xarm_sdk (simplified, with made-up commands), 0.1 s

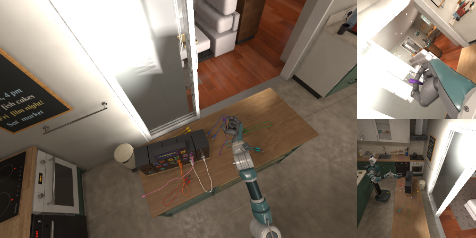R 813 -329 1476, 81 58 4, 58 -81 -1, 1, tips 18 34 106, 19 55 109, 6 45 63, -11 43 56, -22 42 51. Base. Camera 400 -139 2213, 54 4 -84, -14 -98 -14
arm.set_servo_cartesian([812.8, -328.6, 1476.0, -7.1, -87.6, -137.1])
arm.set_gripper_position(9)
arm.move_thumb(17.6, 34.3, 106.3)
arm.move_index(19.5, 55.3, 108.8)
arm.move_middle(6.3, 45.4, 62.5)
arm.move_ring(-10.5, 42.7, 55.8)
arm.move_little(-22.1, 41.6, 51.0)
base.move(0.0, 0.0, 0.0)

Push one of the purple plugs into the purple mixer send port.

arm.set_servo_cartesian([813.6, -327.5, 1455.0, -7.9, -87.6, -136.5])
arm.set_gripper_position(0)
arm.move_thumb(18.5, 41.3, 102.3)
arm.move_index(20.6, 46.8, 103.8)
arm.move_middle(6.3, 45.5, 62.5)
arm.move_ring(-9.9, 42.7, 56.2)
arm.move_little(-21.3, 40.8, 51.8)
base.move(0.1, -0.1, 0.0)
